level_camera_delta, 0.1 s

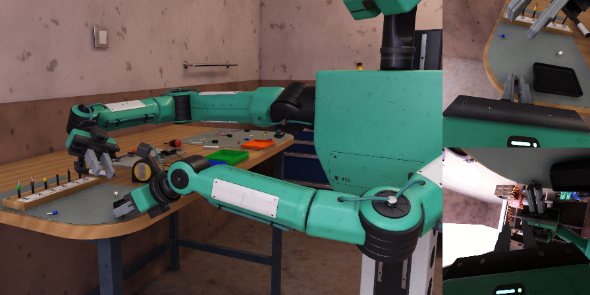R -263 232 909, 45 41 -79, 73 35 59, 22. L -222 320 894, -77 50 39, 45 0 89, 9. Camera 1179, 0 19 98, 100 0 0

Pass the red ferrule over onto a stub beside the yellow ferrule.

R500500500 L504485496499503502498
